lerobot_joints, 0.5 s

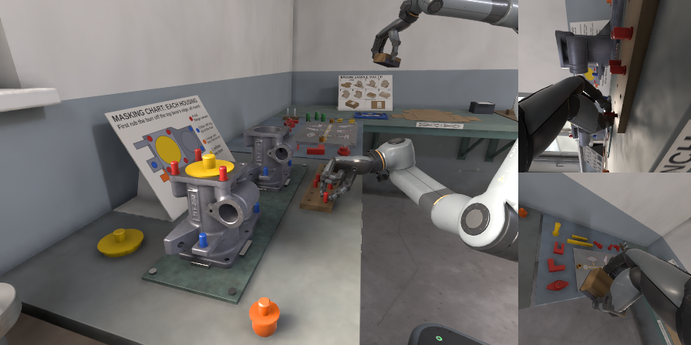R joints 31 105 -9 126 82 -79 62, 519 -360 379, 0 -1 -100, 94 -34 0, 42, tips 16 15 124, 26 73 124, 6 73 124, -15 73 121. L joints 8 19 -54 99 -55 -100 45, 475 179 42, 13 79 -60, -95 -8 -31, 0, tips 18 -33 124, 24 -56 125, 6 -44 68, -13 -42 60. Torso joints 652. Base. Camera 197 835 367, 57 -74 -36, -80 -61 -2
{"right_j1.pos": 30.5, "right_j2.pos": 105.4, "right_j3.pos": -9.2, "right_j4.pos": 125.6, "right_j5.pos": 82.4, "right_j6.pos": -79.4, "right_j7.pos": 62.0, "right_grip.pos": 44, "right_thumb_x.pos": 15.9, "right_thumb_y.pos": 14.6, "right_thumb_z.pos": 123.6, "right_index_x.pos": 25.9, "right_index_y.pos": 72.7, "right_index_z.pos": 124.5, "right_middle_x.pos": 5.6, "right_middle_y.pos": 73.1, "right_middle_z.pos": 123.9, "right_ring_x.pos": -14.9, "right_ring_y.pos": 73.0, "right_ring_z.pos": 120.7, "left_j1.pos": 8.2, "left_j2.pos": 19.3, "left_j3.pos": -53.6, "left_j4.pos": 99.1, "left_j5.pos": -54.8, "left_j6.pos": -100.3, "left_j7.pos": 44.6, "left_grip.pos": 0, "left_thumb_x.pos": 17.8, "left_thumb_y.pos": -33.3, "left_thumb_z.pos": 123.8, "left_index_x.pos": 24.3, "left_index_y.pos": -55.9, "left_index_z.pos": 124.8, "left_middle_x.pos": 5.6, "left_middle_y.pos": -43.9, "left_middle_z.pos": 67.6, "left_ring_x.pos": -13.4, "left_ring_y.pos": -41.8, "left_ring_z.pos": 60.0, "t1.pos": 651.5, "forward.pos": 0.0, "left.pos": 0.0, "turn_left.pos": 0.0}

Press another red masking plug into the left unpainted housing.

{"right_j1.pos": 30.6, "right_j2.pos": 105.4, "right_j3.pos": -9.1, "right_j4.pos": 125.6, "right_j5.pos": 82.4, "right_j6.pos": -79.5, "right_j7.pos": 62.0, "right_grip.pos": 28, "right_thumb_x.pos": 18.3, "right_thumb_y.pos": 49.6, "right_thumb_z.pos": 114.7, "right_index_x.pos": 22.9, "right_index_y.pos": 53.8, "right_index_z.pos": 119.5, "right_middle_x.pos": 6.6, "right_middle_y.pos": 63.1, "right_middle_z.pos": 120.8, "right_ring_x.pos": -12.9, "right_ring_y.pos": 67.9, "right_ring_z.pos": 119.4, "left_j1.pos": 8.0, "left_j2.pos": 19.3, "left_j3.pos": -53.8, "left_j4.pos": 98.4, "left_j5.pos": -54.9, "left_j6.pos": -99.9, "left_j7.pos": 45.4, "left_grip.pos": 0, "left_thumb_x.pos": 18.8, "left_thumb_y.pos": -37.9, "left_thumb_z.pos": 122.6, "left_index_x.pos": 24.3, "left_index_y.pos": -52.9, "left_index_z.pos": 123.8, "left_middle_x.pos": 5.6, "left_middle_y.pos": -43.9, "left_middle_z.pos": 68.6, "left_ring_x.pos": -13.5, "left_ring_y.pos": -41.8, "left_ring_z.pos": 60.1, "t1.pos": 651.6, "forward.pos": 0.0, "left.pos": 0.0, "turn_left.pos": 0.0}
